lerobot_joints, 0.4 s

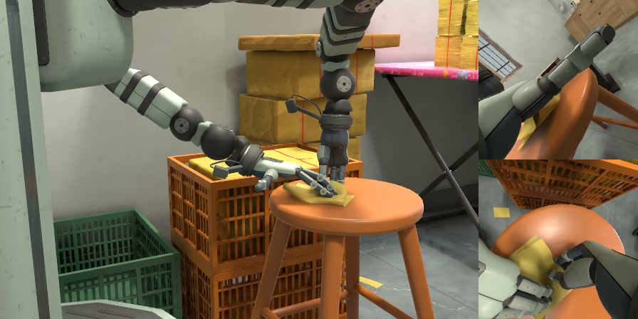R joints 91 50 60 81 68 -9 -56, 411 -348 466, -70 4 -71, 71 -3 -70, 0, tips 14 37 103, 18 47 106, 3 45 103, -11 47 102. L joints 67 -21 52 57 -8 -1 -87, 351 -316 437, -5 -43 -90, -16 90 -41, 81, tips 103 -4 29, 19 -101 98, 2 -108 100, -12 -102 98. Torso joints 410. Camera -587 -531 748, 92 33 -22, 33 -94 -2
{"right_j1.pos": 91.5, "right_j2.pos": 50.2, "right_j3.pos": 60.4, "right_j4.pos": 80.8, "right_j5.pos": 68.0, "right_j6.pos": -9.4, "right_j7.pos": -56.2, "right_grip.pos": 0, "right_thumb_x.pos": 13.9, "right_thumb_y.pos": 37.3, "right_thumb_z.pos": 103.1, "right_index_x.pos": 18.1, "right_index_y.pos": 47.5, "right_index_z.pos": 106.0, "right_middle_x.pos": 2.7, "right_middle_y.pos": 45.4, "right_middle_z.pos": 103.4, "right_ring_x.pos": -11.0, "right_ring_y.pos": 46.7, "right_ring_z.pos": 101.9, "left_j1.pos": 66.9, "left_j2.pos": -20.6, "left_j3.pos": 52.0, "left_j4.pos": 56.9, "left_j5.pos": -7.6, "left_j6.pos": -0.6, "left_j7.pos": -86.7, "left_grip.pos": 100, "left_thumb_x.pos": 103.2, "left_thumb_y.pos": -4.1, "left_thumb_z.pos": 28.6, "left_index_x.pos": 19.4, "left_index_y.pos": -101.4, "left_index_z.pos": 98.4, "left_middle_x.pos": 2.1, "left_middle_y.pos": -107.8, "left_middle_z.pos": 100.3, "left_ring_x.pos": -11.7, "left_ring_y.pos": -101.8, "left_ring_z.pos": 97.7, "t1.pos": 410.4}

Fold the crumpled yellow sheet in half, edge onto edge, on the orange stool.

{"right_j1.pos": 91.2, "right_j2.pos": 50.2, "right_j3.pos": 60.3, "right_j4.pos": 80.4, "right_j5.pos": 67.8, "right_j6.pos": -9.6, "right_j7.pos": -56.4, "right_grip.pos": 0, "right_thumb_x.pos": 14.3, "right_thumb_y.pos": 39.9, "right_thumb_z.pos": 102.2, "right_index_x.pos": 17.8, "right_index_y.pos": 45.2, "right_index_z.pos": 105.8, "right_middle_x.pos": 3.8, "right_middle_y.pos": 46.2, "right_middle_z.pos": 107.2, "right_ring_x.pos": -10.9, "right_ring_y.pos": 46.6, "right_ring_z.pos": 101.8, "left_j1.pos": 66.8, "left_j2.pos": -20.6, "left_j3.pos": 52.1, "left_j4.pos": 57.9, "left_j5.pos": -7.1, "left_j6.pos": 1.0, "left_j7.pos": -87.8, "left_grip.pos": 100, "left_thumb_x.pos": 103.5, "left_thumb_y.pos": -3.8, "left_thumb_z.pos": 28.6, "left_index_x.pos": 19.1, "left_index_y.pos": -100.2, "left_index_z.pos": 98.7, "left_middle_x.pos": 3.7, "left_middle_y.pos": -105.2, "left_middle_z.pos": 102.2, "left_ring_x.pos": -11.6, "left_ring_y.pos": -100.1, "left_ring_z.pos": 98.1, "t1.pos": 410.2}
